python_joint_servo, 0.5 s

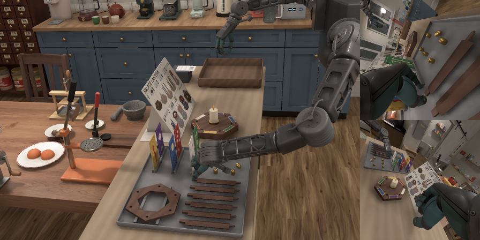R joints 74 91 -80 115 100 -49 -21, 466 -379 295, 0 0 -100, 77 64 0, 28, tips 15 25 124, 23 68 125, 6 68 125, -10 40 66. L joints 34 49 -52 70 108 -47 -118, 583 313 42, 50 -5 -87, 10 99 0, 10, tips 15 -28 125, 15 -65 126, 6 -43 74, -10 -40 66. Torso joints 514. Base. Camera 435 1578 988, 13 -87 -48, -99 -11 -7
right.servo_j([1.294, 1.592, -1.402, 2.010, 1.752, -0.854, -0.365])
right.gripper.move(0.028)
right.move_thumb(0.015, 0.025, 0.124)
right.move_index(0.023, 0.068, 0.125)
right.move_middle(0.006, 0.068, 0.125)
right.move_ring(-0.010, 0.040, 0.066)
left.servo_j([0.589, 0.853, -0.899, 1.218, 1.890, -0.827, -2.066])
left.gripper.move(0.010)
left.move_thumb(0.015, -0.028, 0.125)
left.move_index(0.015, -0.065, 0.126)
left.move_middle(0.006, -0.043, 0.074)
left.move_ring(-0.010, -0.040, 0.066)
torso.move(0.514)
base.move(0.000, 0.000, 0.000)

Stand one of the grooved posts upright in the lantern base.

right.move_middle(0.006, 0.069, 0.125)
right.move_ring(-0.010, 0.040, 0.065)
left.servo_j([0.573, 0.808, -0.888, 1.148, 1.897, -0.826, -2.126])
left.gripper.move(0.003)
left.move_thumb(0.015, -0.034, 0.125)
left.move_index(0.016, -0.060, 0.125)
left.move_middle(0.006, -0.044, 0.074)
